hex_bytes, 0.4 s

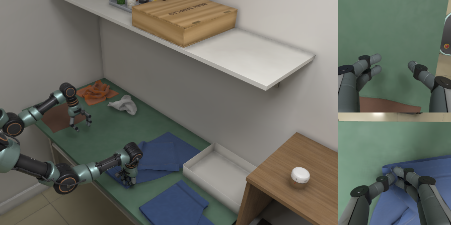R -157 1215 1106, -15 98 15, -70 -21 68, 0, tips 0 -8 145, 12 6 147, -12 7 147. L -437 1131 1431, 22 97 -4, -70 13 -70, 47, tips 0 33 146, 12 -31 147, -12 -31 147. Base. Camera 1243, 2 58 81, 100 -4 0

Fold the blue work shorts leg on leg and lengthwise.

8067E97F9800800800FFF80077687280087F84880087F8498008008008008008009F3800800800800800800800800800800800800
